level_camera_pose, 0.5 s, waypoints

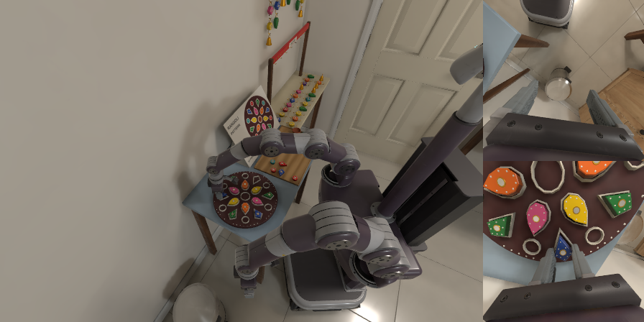R -155 977 625, -1 100 0, -1 0 -100, 33. L -16 896 210, 0 100 0, 2 0 -100, 94. Base. Camera 1030, -4 76 65, 100 5 0
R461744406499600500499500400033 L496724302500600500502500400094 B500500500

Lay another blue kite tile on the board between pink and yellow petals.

R461748406499600500499500400047
